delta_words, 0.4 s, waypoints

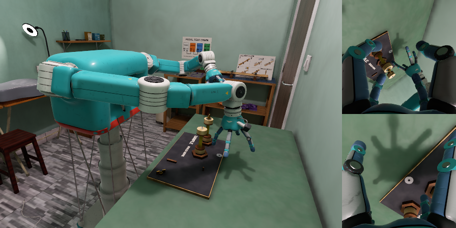R 247 386 652, 12 99 -7, -86 14 49, 126, tips 0 -72 123, 91 0 113, 0 73 123, -95 0 110. L 250 261 943, 28 72 -64, 96 -18 21, 77, tips 0 45 123, 45 0 123, 0 -45 123, -44 0 123. Base. Camera 469, 1 37 93, 100 -3 0

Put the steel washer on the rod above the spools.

R left 21 down 26 away 24 tipaway 4 cw 11 tipleft 4 close 20t500514499i505500495m500487500r498500498 L right 0 open 1t500499500i501500500m500500500 B500500500
